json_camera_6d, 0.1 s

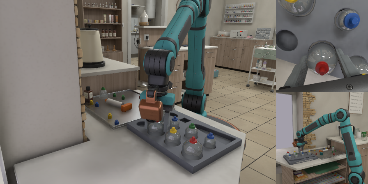R 63 120 729, -2 95 30, 95 11 -30, 57. Camera 1096, 2 -95 -30
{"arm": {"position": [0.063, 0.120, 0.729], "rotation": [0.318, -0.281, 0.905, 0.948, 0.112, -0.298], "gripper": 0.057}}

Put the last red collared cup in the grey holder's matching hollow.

{"arm": {"position": [0.063, 0.122, 0.729], "rotation": [0.318, -0.279, 0.906, 0.948, 0.111, -0.299], "gripper": 0.047}}
